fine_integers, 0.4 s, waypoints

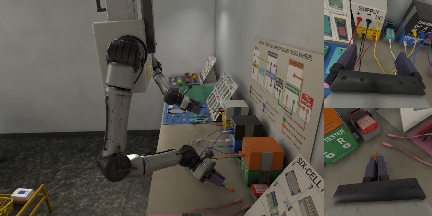R 373 -232 42, 79 -43 -44, -48 -88 0, 7. L 325 277 167, 90 -1 -43, -1 -100 0, 94. Base. Camera 219 -995 681, -8 93 -37, 100 6 -6
37296,-23179,4250,23896,-6091,14887,716,32463,27747,16715,26536,-135,16686,9352,0,0,0

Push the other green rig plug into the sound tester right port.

42792,-22715,5213,26301,-1110,16460,49,32523,27731,16725,26532,-127,16700,9352,-4,16,0
